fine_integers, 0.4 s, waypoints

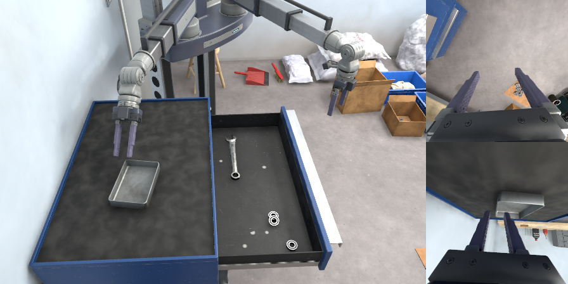R 444 -811 1025, 45 -62 -64, 81 59 0, 30. L 774 -57 940, 0 0 -100, 0 100 0, 80. Camera 1130 -1135 1720, -51 53 -68, 73 68 -1
44387,-81129,102464,10545,20641,-4946,3036,77369,-5683,93989,-11,31409,24,8000

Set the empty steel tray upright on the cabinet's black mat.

39464,-74307,103146,10448,20493,-5025,3036,77409,-5665,93953,-10,31404,5,8000
